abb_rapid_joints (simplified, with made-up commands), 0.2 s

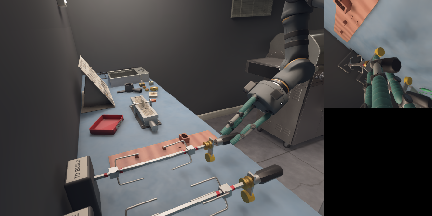R joints 3 98 61 137 -70 -61 84, 412 -237 115, 80 -1 -60, -60 1 -80, 33. Torso joints 919. Base. Camera 771 155 448, -31 -85 -42, -93 36 -5
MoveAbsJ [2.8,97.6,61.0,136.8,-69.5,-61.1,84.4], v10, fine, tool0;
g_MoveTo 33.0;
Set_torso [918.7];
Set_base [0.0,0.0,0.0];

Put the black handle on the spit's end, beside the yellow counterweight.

MoveAbsJ [2.2,96.9,61.0,136.7,-68.2,-61.6,84.7], v40, fine, tool0;
g_MoveTo 0.0;
